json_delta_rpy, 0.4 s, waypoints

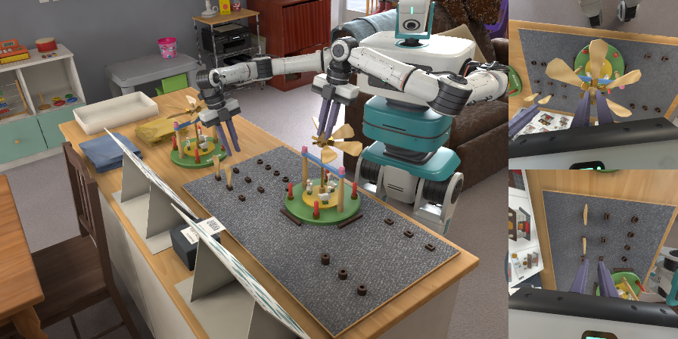R 503 -405 176, -8 21 -97, -93 32 15, 22. L 398 -105 279, 13 -15 -98, 1 99 -15, 15. Base. Camera 1406 550 889, -62 -59 -52, -66 75 -7

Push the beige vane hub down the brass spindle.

{"right": {"position": {"x": 13.9, "y": -23.0, "z": -33.7}, "rotation": {"roll": -11.5, "pitch": -4.4, "yaw": 5.2}}, "left": {"position": {"x": 0.1, "y": 0.1, "z": 0.2}, "rotation": {"roll": 0.0, "pitch": -0.2, "yaw": -1.7}, "grip": 0.00}}
